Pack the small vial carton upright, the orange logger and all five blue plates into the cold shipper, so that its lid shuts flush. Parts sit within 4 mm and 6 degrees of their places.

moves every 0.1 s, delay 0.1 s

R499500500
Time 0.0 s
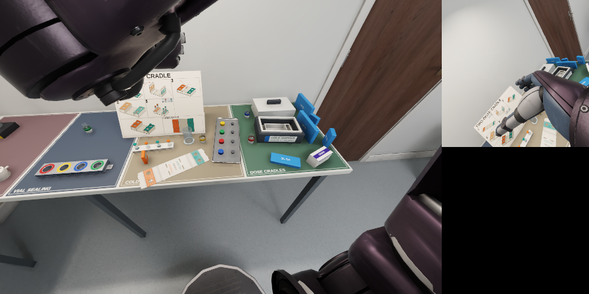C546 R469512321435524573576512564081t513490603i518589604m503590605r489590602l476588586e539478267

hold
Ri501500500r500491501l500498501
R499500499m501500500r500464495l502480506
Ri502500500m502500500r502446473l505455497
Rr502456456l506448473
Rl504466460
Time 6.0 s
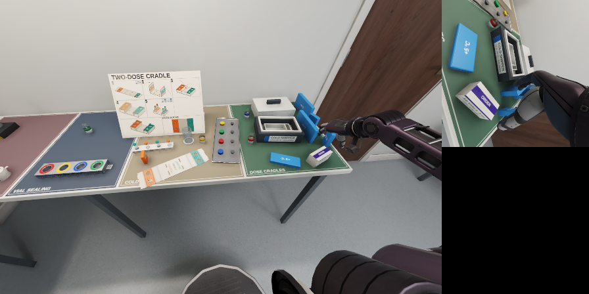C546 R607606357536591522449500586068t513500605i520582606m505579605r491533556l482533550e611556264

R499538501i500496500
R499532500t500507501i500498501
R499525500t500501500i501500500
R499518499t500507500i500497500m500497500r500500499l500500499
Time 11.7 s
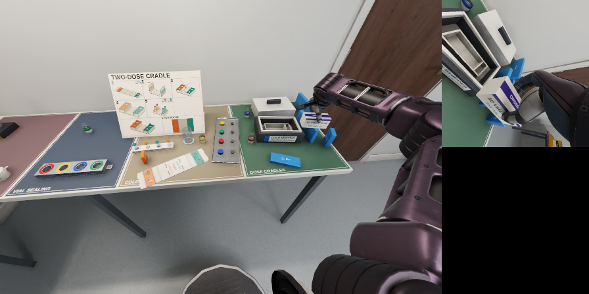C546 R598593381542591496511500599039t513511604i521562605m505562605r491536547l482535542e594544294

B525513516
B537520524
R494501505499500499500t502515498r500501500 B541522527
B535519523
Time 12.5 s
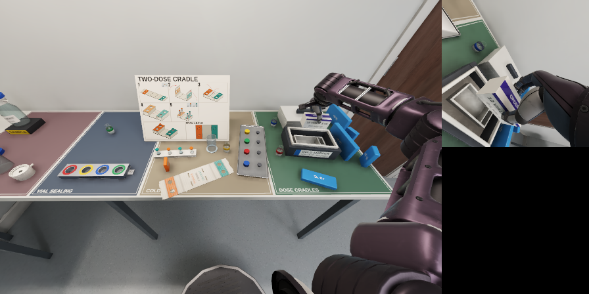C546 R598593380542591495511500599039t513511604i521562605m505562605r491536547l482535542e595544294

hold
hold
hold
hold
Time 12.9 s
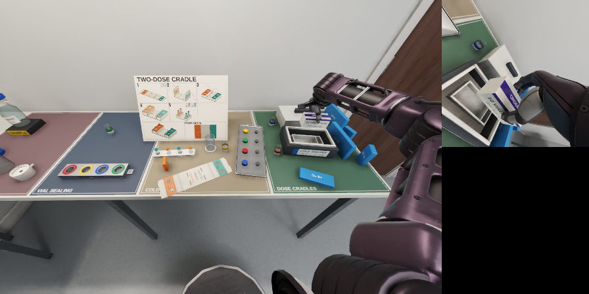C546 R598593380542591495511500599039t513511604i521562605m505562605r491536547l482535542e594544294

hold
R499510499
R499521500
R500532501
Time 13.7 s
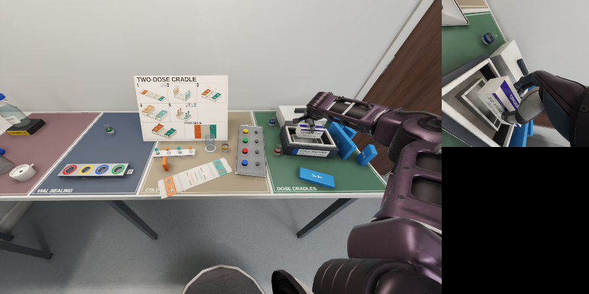C546 R598609381542591496510499599039t513511604i521562605m505562605r491536547l482535542e593549296

hold
hold
hold
R500499499
hold
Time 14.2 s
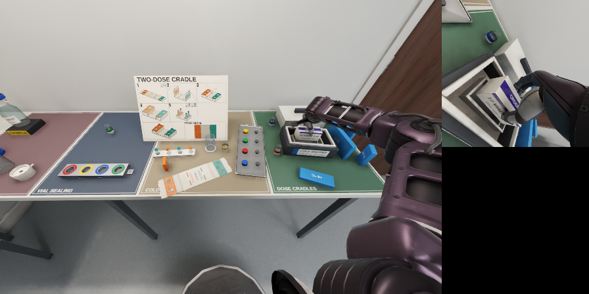C546 R598611381542591496510499599039t513511604i521562605m505562605r491536547l482535542e592551297

hold
hold
R499498499500500502500
R499498498500500504500
R500498498500500505500
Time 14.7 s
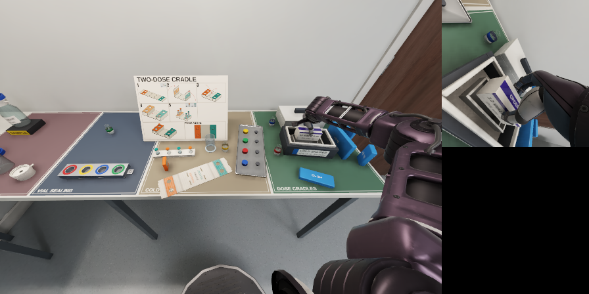C546 R598611381541591496510500599039t513511604i521562605m505562605r491536547l482535542e592551297

R500499498500500505500
R500503498500500506500
R501507498500500507500
R504507499
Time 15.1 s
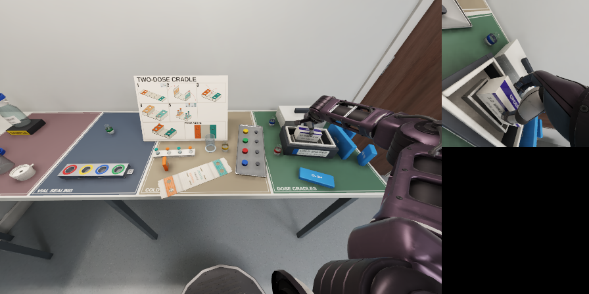C546 R598612381533594496510501599039t513511604i521562605m505562605r491536547l482535542e593551296

R505506499
R503505499500500498500
R500506498500500496500
R497508499499500494500
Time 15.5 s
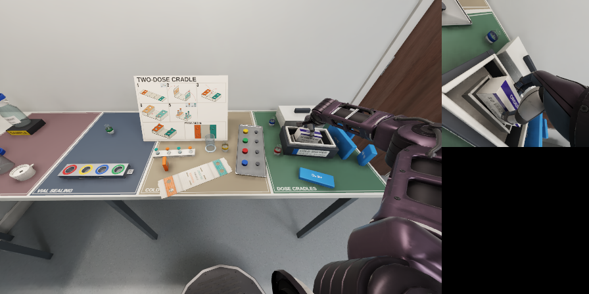C546 R600615381532595496510501599039t514511604i521562605m506562605r491536547l482535542e593552296

R495511499499500492500
R495512499499500493500t500515498e492501509
R496511499500500495500
R497506500
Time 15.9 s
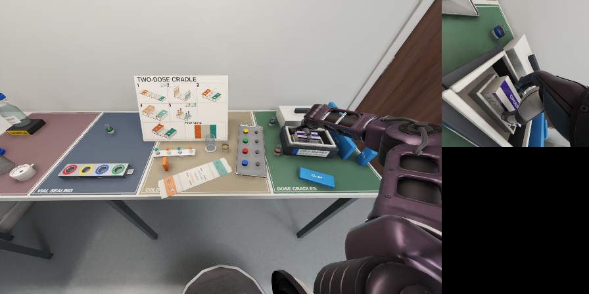C546 R599620381540591495510501599039t513511604i521562605m506562605r491536547l482535542e591554298

hold
R499501499500500499500
R499501499
hold
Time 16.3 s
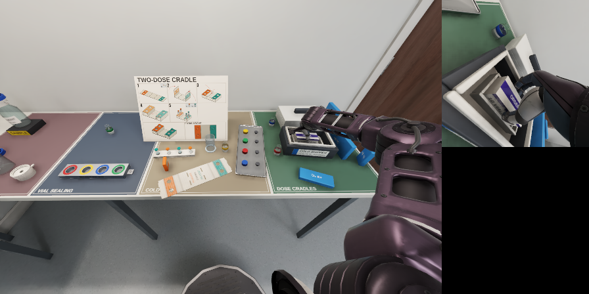C546 R599621381542591495511500599039t513511604i520562605m505562605r491536547l482535542e590554299

hold
R499500499t501507499i499496499m500497499
R499499499t501500500i500499500m500499500
R499498499t500498500i500502500m500502500
R499497499t500496500i500504500m500504500
R499488499t500493500i500512500m500510500r500500501l500500501
R497478498m500509500r500498505l501498504
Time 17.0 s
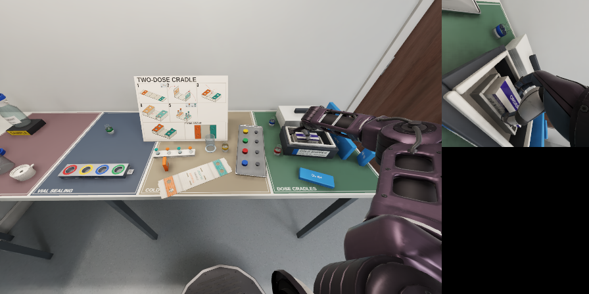C546 R599620381542591495510501599044t513508604i520564605m505564605r491536547l482535542e590554299

R484472495503499501500t500499500i500507500r500499503l500499503
R468472491506497502500r500498505l501499505
R454476489509496503500r500499504l500499503
R447482487510495503500l501499503
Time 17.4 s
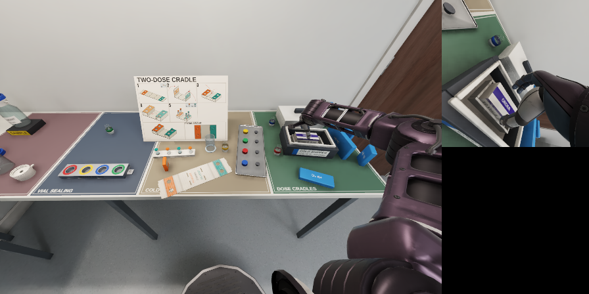C546 R591610379541591501508496600056t513504604i520574606m505573605r491534552l482533547e594550295

R444486486510495504500t500501500i500499499e503496496
R444487486510495505500r500500501l500500501e499496501
R444487486509495506500r500500501l500500501
R444487486509494507500
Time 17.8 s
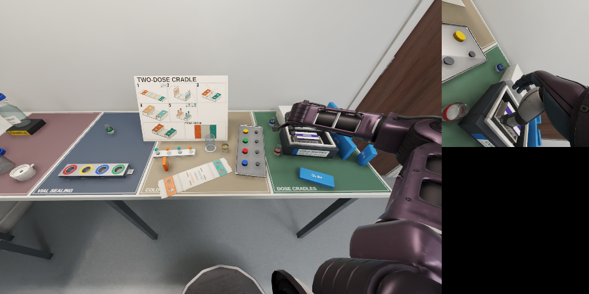C546 R572605375536592515503483599055t513505604i520573605m505573605r491534555l482533549e595549294

R443489486508494508500
R443491486506495509500
R443495486504495510500e486498514
R442498486503495511500e483500516
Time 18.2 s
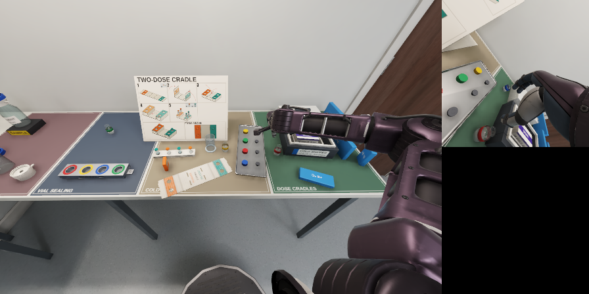C546 R546600370523593528498472596055t513505604i520573605m505573605r491534555l482533550e591549298

R443501487502495512500e481501517
R444504487501495513500e479504517
R444505487500495513500e476504518
R444506487498495512500
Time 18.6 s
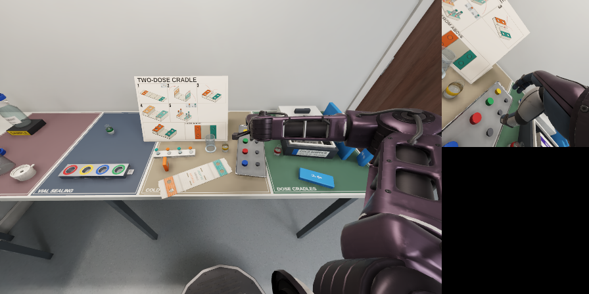C546 R524601365505595531496469595055t513505604i520573605m505573605r491534555l482533550e583549305

R443506488497495511500
R444507488495495509500
R443507488494495509500e466505518
R443506488493495508500e465504516
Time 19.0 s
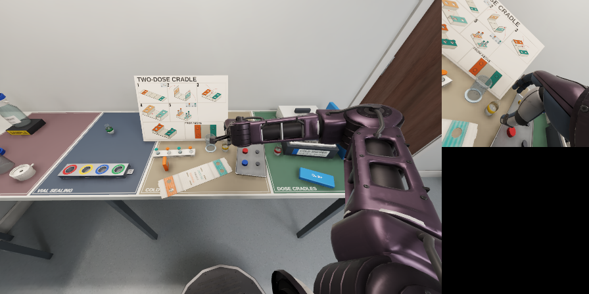C546 R504603361492596528495472596055t513505604i520573605m505573605r491534555l482533550e574552311

R442506488493495507500e462505515
R443506488492496505500e460506513
R443507488492496504500e454503512
R442507488492496503500
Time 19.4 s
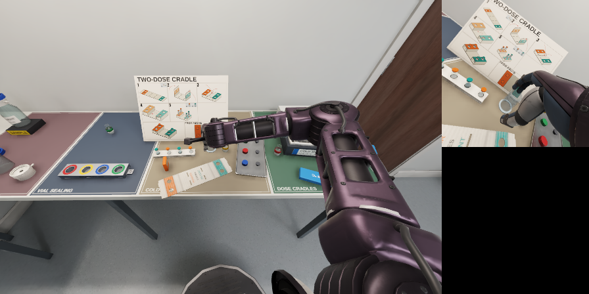C546 R482607357481597517491481598055t513505604i520573605m505573605r491534555l482533550e558554317

R443507488492496501500
R443505488492496500500
R445508488493496500500e448504500
R449510489493496500500
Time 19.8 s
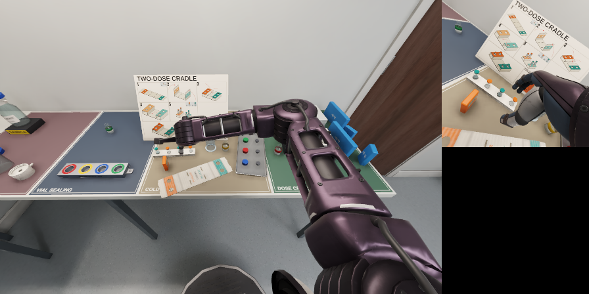C546 R459608352479598504486492599055t513505604i520573605m505573605r491534555l482533550e539555320

R462513491495497500500
R475515494497498499500
R489510497499499500500
R496504498
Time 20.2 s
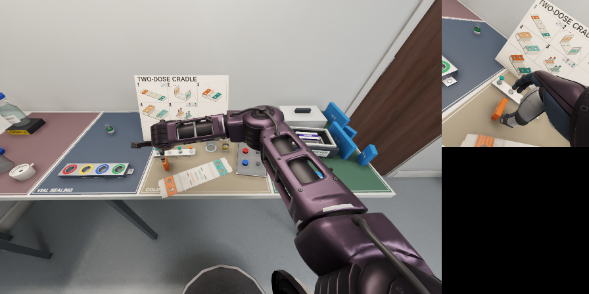C546 R444614348479598496482500598055t513505604i520573605m505573605r491534555l482533550e524558319

hold
hold
Ri500501501
Rt500496500i498505501m499489497
Rt500491501i496511501m499473484
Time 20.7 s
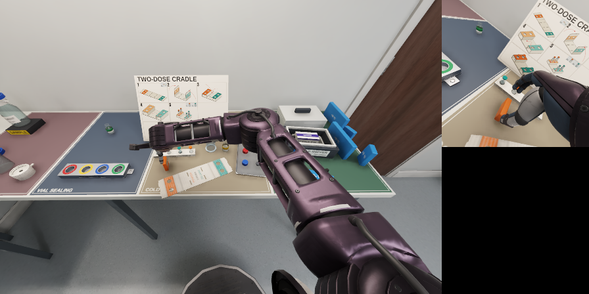C546 R442615348479598496481500598055t513505604i520574605m505573605r491534555l482533550e523559318

Rt500486499i494513499m499467469
Rt500488499i494510498m500475465
hold
Rm501497487
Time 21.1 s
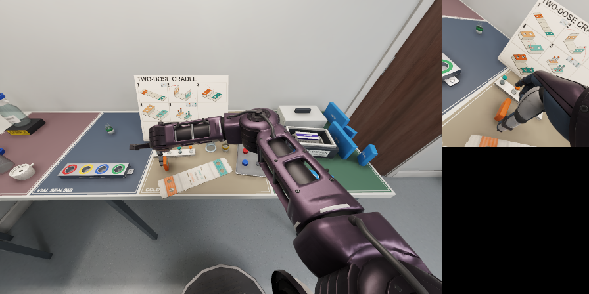C546 R442615348479598496481500598058t513493604i515587605m504539576r491534555l482533550e523559318

Rm501500494
hold
R500501499t500509501i500488501
R500504499
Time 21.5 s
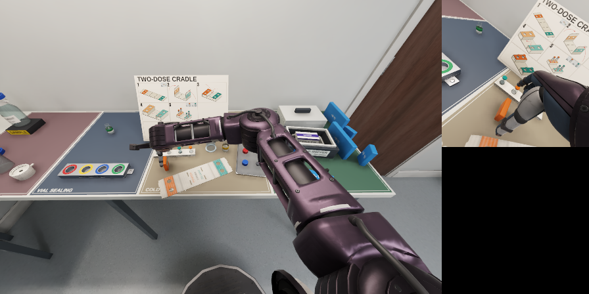C546 R442615348479598496481500598060t513490603i513589604m505537563r491534555l482533550e523559318

R500506500t500508501i500493501
R500507499t500505500i500498500
R500507499t500504500i500495500
R500507499501499499500t500508501i500490500m500500498r500500498l500501499
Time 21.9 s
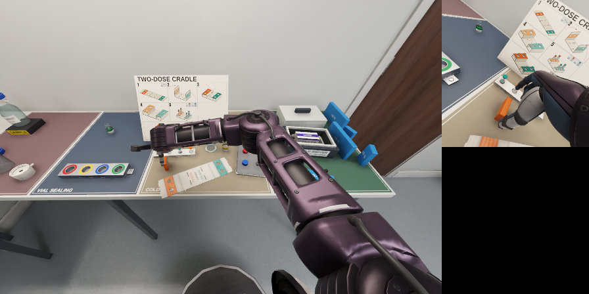C546 R443617349479598496482500598046t513499605i513578606m506537563r491534555l482533550e523560318

R500508499t500504500i500498500m499500500r501500500l501500500
R500510499t500499500i500504500r500500501
R500512498m500500501r500500501l500500501
R499512498
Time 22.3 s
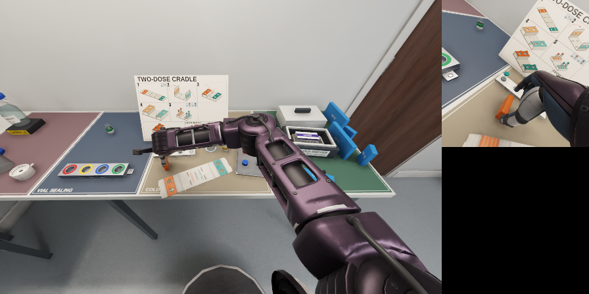C546 R443621349480598496481500598038t513505605i513573606m505537562r492534555l482533550e522562318

R499510499t500499500
R499506499
R500504499
hold
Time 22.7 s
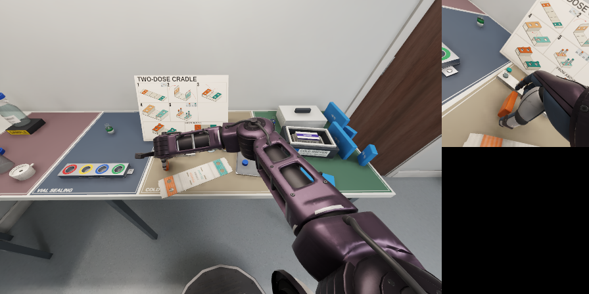C546 R443625348480598496481500598042t513502605i513577605m505537562r492534555l482533550e522565317

hold
hold
Rt500504500i500495500
hold
hold
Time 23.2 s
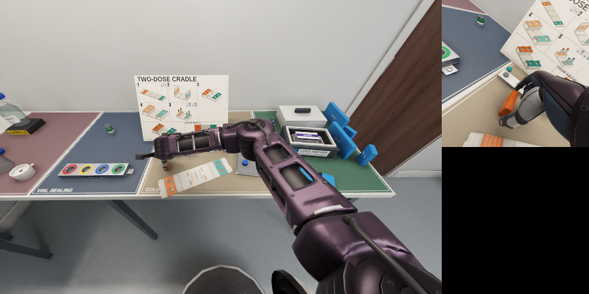C546 R443625348480598496481500598040t513503605i513574605m505537562r492534555l482533550e522566317

Rt500503500i500495500
Rt500503500i500495500
hold
Rt500503500i500495500
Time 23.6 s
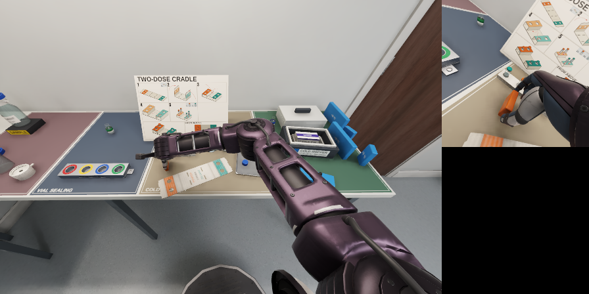C546 R443625349480598496481500598032t513507605i513568605m505537562r492534555l482533550e522566317

Rt500503500i500495500
Rt500503500i500495500
Rt500504500i500495500
Rt500502500i500497500
Rt500509499i501491498m500500498r500500499l501500499
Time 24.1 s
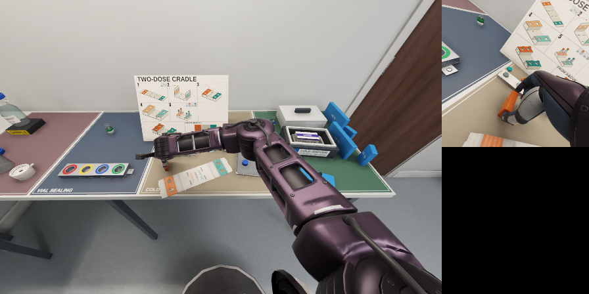C546 R443625349480598496481500598028t513510605i513564606m505537562r492534555l482533550e522566317

Rt501515498i502485497m500500497r500500497l501500498
Rt501517497i502484496
R500497499t501519497i502483496m500500497l501500498
R500487499m500500497r500500498l500500498e500489502
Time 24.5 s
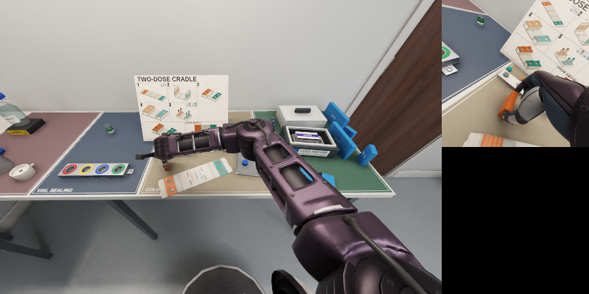C546 R443625348480598496481500598026t513511604i513562605m505537560r492534553l482533548e522566317

R500474499t501518497r500500498
R502461500m500500497r500500498l500500498
R506454502499499500500
R516453508500497500500m500500498r500500498l500501498
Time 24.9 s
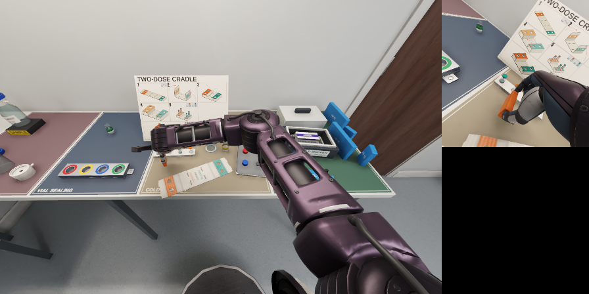C546 R443615349480598496481500598026t513511604i513562605m505537556r492534551l482533546e523560318

R527457513500494500500m500500498r500500498
R539467518500492500500
R547475522499491500500m500501498r500501498l500501498
R550481524499490500500e550487497
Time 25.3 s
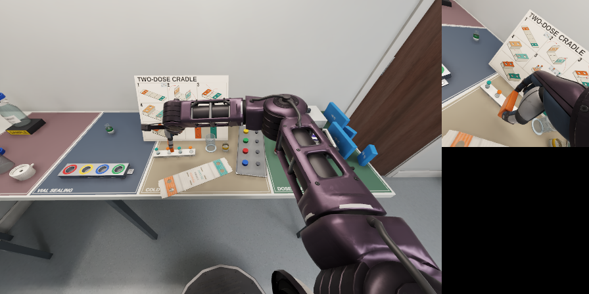C546 R455600354480598494473500596026t513511604i513562605m505537554r492534549l482534545e535551320

R548483523500491500500e545489495
R539486518500492500500e534493495
R527490512500495500500t502518497r500501499e522495496
R513495506500497500500
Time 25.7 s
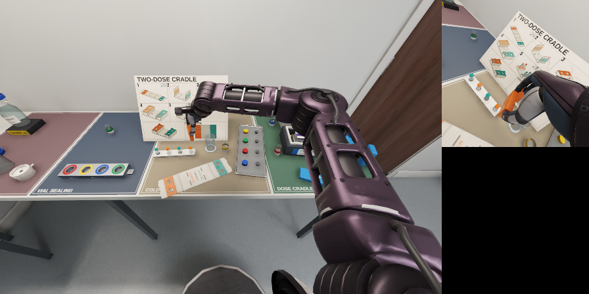C546 R472594363481598492462500592026t513511604i513562605m505538553r492535548l482535543e551548319

R504498502
hold
hold
hold
B501497497
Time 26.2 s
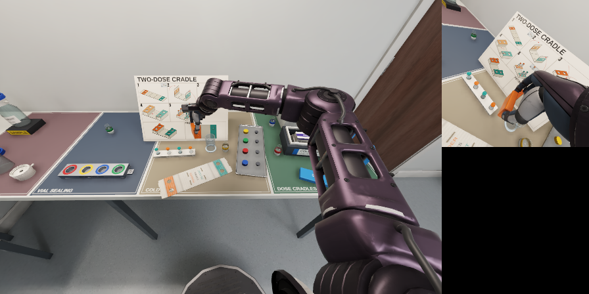C546 R475593364481598491460500592026t513511604i513562605m505538553r492535547l482535543e554547318

B503490488
B506478474
R503500500 B510466459
B512456448
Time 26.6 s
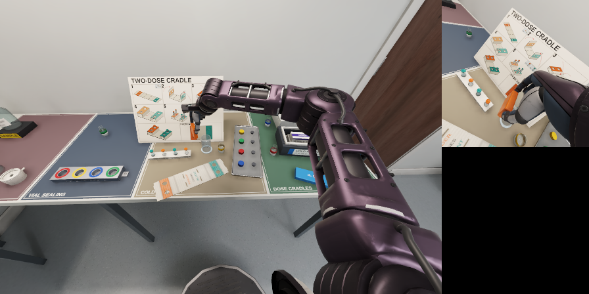C546 R475593364481598492460500592026t513511604i513562605m505538553r492535547l482535543e560547319

B514448439
B515442432
B516439428
B515439428
